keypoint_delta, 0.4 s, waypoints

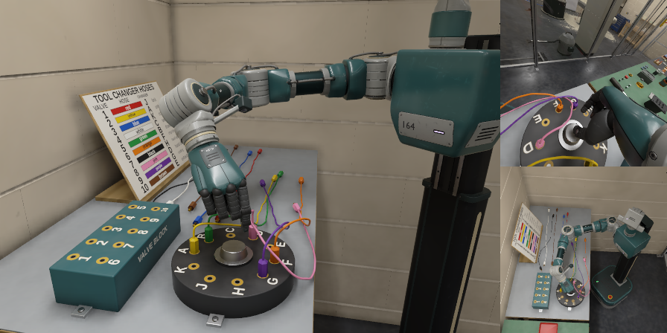R -17 281 546, 21 97 9, 40 0 -92, 17, tips 15 25 125, 16 70 125, 7 43 72, -9 40 64, -22 40 57. Base. Camera 404, 0 32 95, 100 -1 0

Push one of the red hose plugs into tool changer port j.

R511484562438505481456507481t500500500i500500500m500500503r500500502l501500502 B500500500
